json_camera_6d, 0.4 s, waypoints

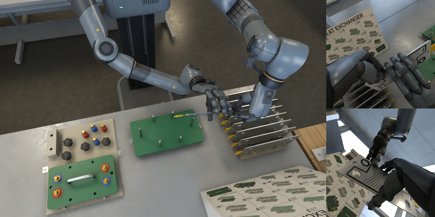R 187 20 695, 18 96 -21, 22 -25 -94, 96, tips 17 -13 122, 29 106 123, 6 107 124, -18 107 121. L 239 5 665, -35 19 92, -8 -98 17, 0, tips 17 -40 123, 24 -54 126, 6 -54 124, -14 -43 57. Base. Camera 803, 2 -52 -86
{"right": {"position": [0.187, 0.020, 0.695], "rotation": [0.958, -0.127, 0.258, 0.221, -0.248, -0.943], "gripper": 0.096, "thumb": [0.017, -0.013, 0.122], "index": [0.029, 0.106, 0.123], "middle": [0.006, 0.107, 0.124], "ring": [-0.018, 0.107, 0.121]}, "left": {"position": [0.239, 0.005, 0.665], "rotation": [-0.934, 0.013, -0.358, -0.079, -0.982, 0.171], "gripper": 0.000, "thumb": [0.017, -0.040, 0.123], "index": [0.024, -0.054, 0.126], "middle": [0.006, -0.054, 0.124], "ring": [-0.014, -0.043, 0.057]}, "base": [0.000, 0.000, 0.000]}

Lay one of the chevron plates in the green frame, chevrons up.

{"right": {"position": [0.187, 0.020, 0.695], "rotation": [0.958, -0.127, 0.258, 0.221, -0.248, -0.943], "gripper": 0.084, "thumb": [0.017, -0.003, 0.124], "index": [0.028, 0.097, 0.125], "middle": [0.006, 0.099, 0.124], "ring": [-0.018, 0.100, 0.121]}, "left": {"position": [0.239, 0.005, 0.664], "rotation": [-0.933, 0.012, -0.360, -0.078, -0.982, 0.171], "gripper": 0.000, "thumb": [0.022, -0.069, 0.109], "index": [0.022, -0.035, 0.117], "middle": [0.006, -0.044, 0.120], "ring": [-0.013, -0.043, 0.057]}, "base": [0.000, 0.000, 0.000]}
